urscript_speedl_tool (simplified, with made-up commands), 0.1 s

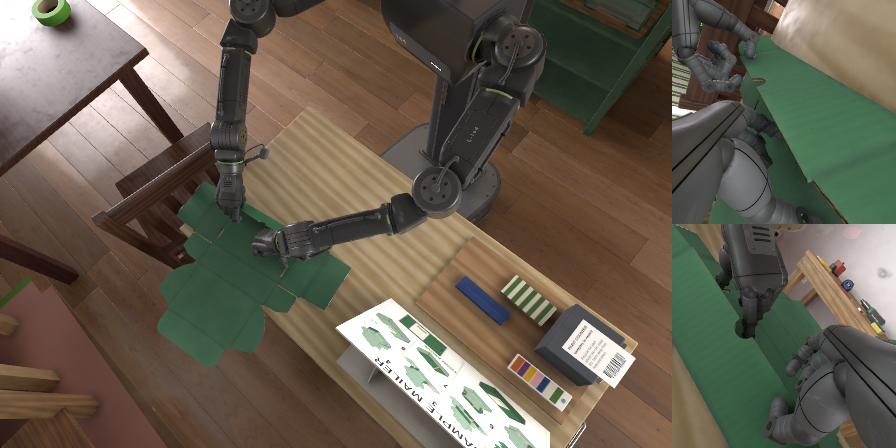R -351 1026 468, -3 98 -18, -13 -19 -97, 12, tips 12 24 91, 14 61 92, 5 36 63, -8 34 56, -18 33 50. L -281 1059 366, -24 94 -25, 78 3 -62, 58, tips 13 10 102, 15 -85 105, 5 -37 62, -8 -33 56, -18 -33 50. Base. Camera 1071, -10 92 38, 99 11 0

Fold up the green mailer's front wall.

right: speedl(in_tool([0.012, -0.079, -0.004, -0.01, 0.03, 0.30]), a=5)
right: rq_move(213)
right: set_thumb([0.004, -0.019, -0.002])
right: set_index([0.000, 0.000, 0.000])
right: set_middle([0.000, 0.000, 0.000])
right: set_ring([0.000, 0.000, 0.000])
right: set_little([0.000, 0.000, 0.000])
left: speedl(in_tool([0.000, 0.000, 0.000, 0.00, 0.00, 0.00]), a=5)
left: rq_move(118)
left: set_thumb([0.000, 0.000, 0.000])
left: set_index([0.000, 0.000, 0.000])
left: set_middle([0.000, 0.000, 0.000])
left: set_ring([0.000, 0.000, 0.000])
left: set_little([0.000, 0.000, 0.000])
set_base([0.000, 0.000, 0.00])
